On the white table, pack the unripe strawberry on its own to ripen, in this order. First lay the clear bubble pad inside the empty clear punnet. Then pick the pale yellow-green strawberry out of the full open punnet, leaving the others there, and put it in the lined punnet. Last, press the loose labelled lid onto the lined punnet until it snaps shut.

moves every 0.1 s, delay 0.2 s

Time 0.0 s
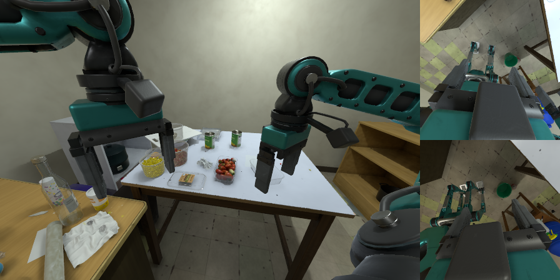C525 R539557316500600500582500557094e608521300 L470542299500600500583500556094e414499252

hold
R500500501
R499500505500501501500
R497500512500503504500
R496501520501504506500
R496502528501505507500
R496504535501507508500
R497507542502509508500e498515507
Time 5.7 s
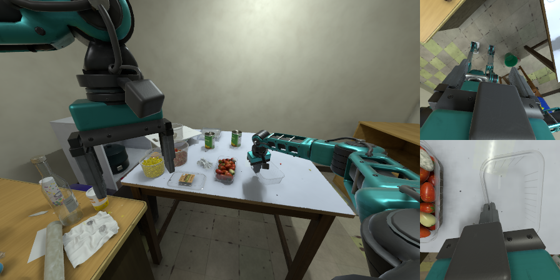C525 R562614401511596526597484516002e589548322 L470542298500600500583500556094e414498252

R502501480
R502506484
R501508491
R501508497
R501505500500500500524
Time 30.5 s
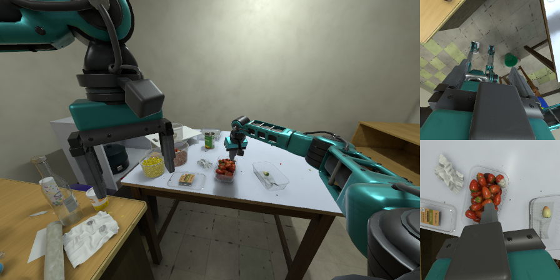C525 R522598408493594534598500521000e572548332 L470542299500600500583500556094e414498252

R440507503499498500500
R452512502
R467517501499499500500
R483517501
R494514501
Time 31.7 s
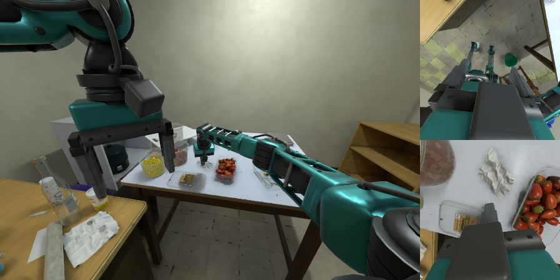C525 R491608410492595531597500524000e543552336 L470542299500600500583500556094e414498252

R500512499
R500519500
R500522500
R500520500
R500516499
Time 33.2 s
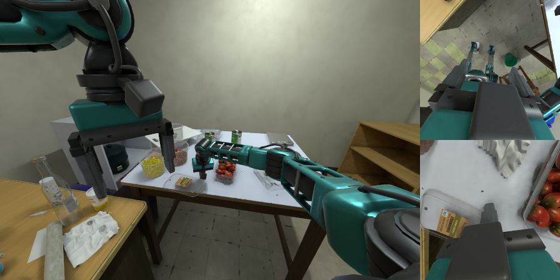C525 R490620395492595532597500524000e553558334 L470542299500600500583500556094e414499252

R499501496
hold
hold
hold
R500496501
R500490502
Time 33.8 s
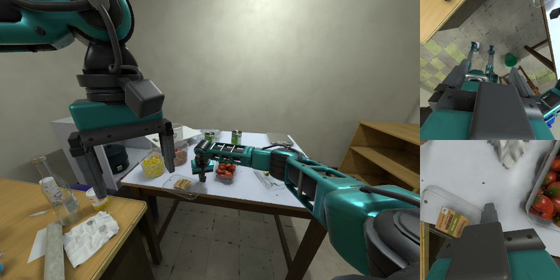C525 R490620392492595531597500524000e554558334 L470542299500600500583500556094e414498252

R499480502500501502500
R497473498500502505540
R493471487499505510540
R487471477498508515540
R484473471498509518540
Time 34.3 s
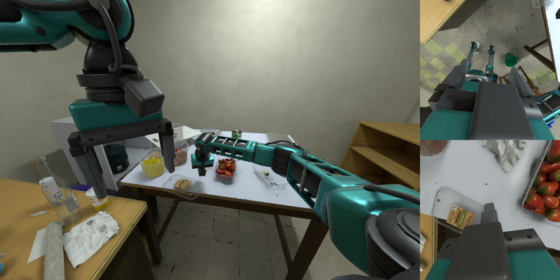C525 R489611392487594531597506522000e556556334 L470542299500600500583500556094e414498252

R484476469498509519537
R488483475498507515500
R492489484499505510500
R496495493499502505500
R499499498
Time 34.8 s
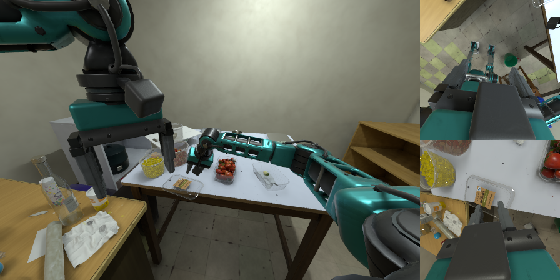C525 R481598376463587533593537506044e569554331 L470542299500600500583500556094e414498252

hold
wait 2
R499501500500501501500
R496502497498502503500
R492504493496502506500
R487507489494504509500e502501499
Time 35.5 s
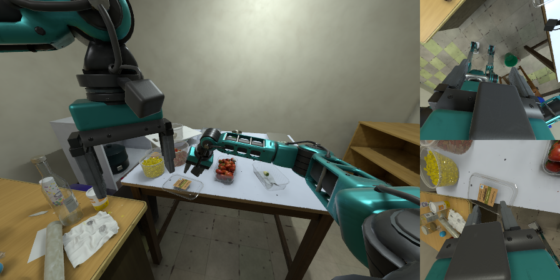C525 R480598376461586532592539504045e570555331 L470542299500600500583500556094e414498252

R484508486491506513500e502501499
R481507482488508516500e502505498
R478508478485509518500e503507497
R476508476482511520500e503507497
R476506474478513521500e504507496
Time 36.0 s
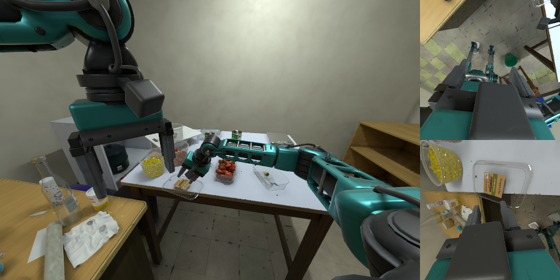C525 R473601369447581525582556489045e571556330 L470542299500600500583500556094e414499252

R477504472474514522500e505508495
R478500472471516524500e506508495
R481498473468518525500e506510494
R484495476464519525500e508510493
R488494480461520525500e506509494
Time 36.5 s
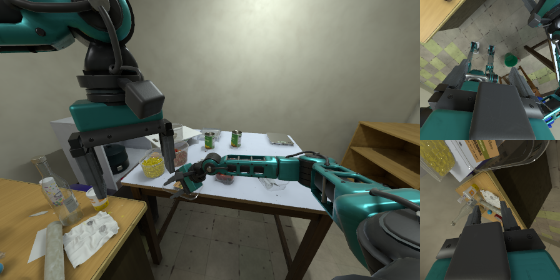C525 R459604355421561510545568442045e573561328 L470542299500600500583500556094e414499252

R493493486460520524500e506508494
R498492491459520524500e507508493
R504493496458521524500e507509492
R509496500458521525500e507509492
R514499506459522524500e506508493
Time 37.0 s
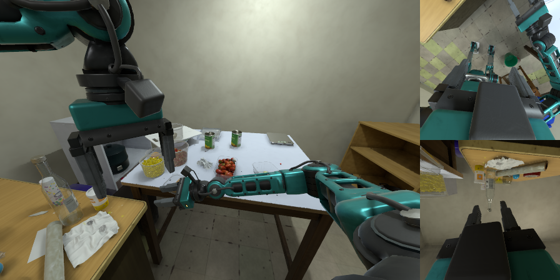C525 R454600345403522515486505401045e577567324 L470542298500600500583500556094e414498252

R519502509461521524500e506507493
R524506511464521523500e506507493
R528509511467520522500e506506493
R530511512470520521500e506505494
R531513510473519519500e505505494
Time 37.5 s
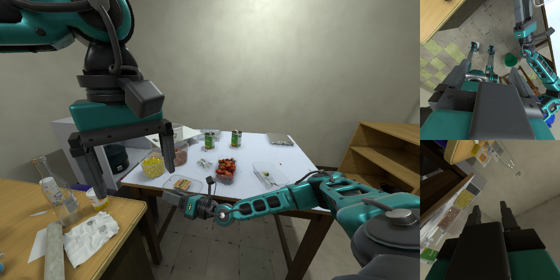C525 R465601349411500547468427439045e581571320 L470542299500600500583500556094e414499252

R531514508477518517500e505505494
R530513507481517516500e504504495
R527512504484515514500e503503496
R523511502488512511500e503503496
R519509502491510508500e502502497
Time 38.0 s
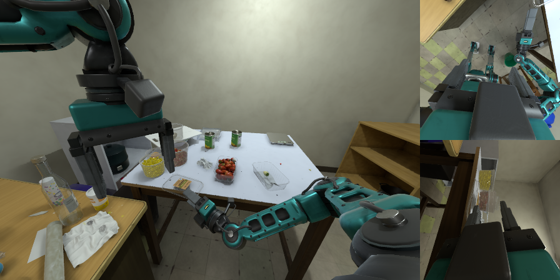C525 R482608353433501574486402488045e583572317 L470542299500600500583500556094e414498252

R514507501494507506500e501502498
R508503501497504504500
R504501501498502501500
R501500500
R499500500500500500500
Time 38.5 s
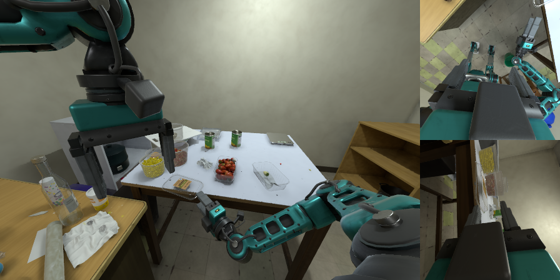C525 R490612354444503583498400503045e584573316 L470542299500600500583500556094e414499252

R499500500
hold
R499502501
R497505503
R495510507
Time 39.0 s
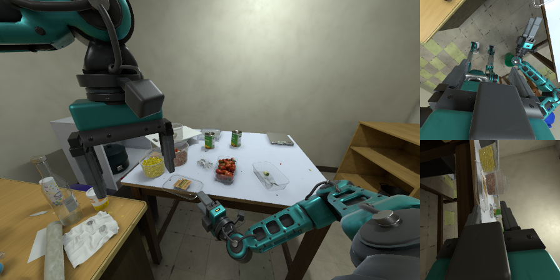C525 R490612354444504583498400503045e584573316 L470542298500600500583500556094e414498252

R492515512
R491515514
R490511514
R490507514
R491504514
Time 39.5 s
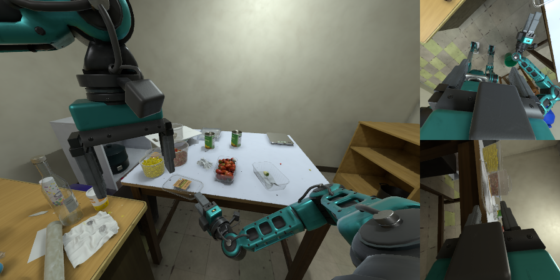C525 R487618359444504583498400503045e580577316 L470542299500600500583500556094e414498252

R491502513
R492500512
R493500510
R496501507
R498500503
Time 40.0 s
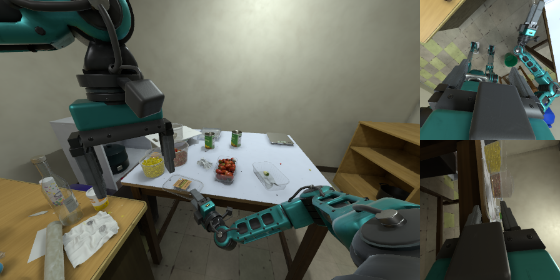C525 R482620366444503583498400503045e575579317 L470542299500600500583500556094e414498252

hold
hold
R500500500500500500494
hold
R500500500500500500494
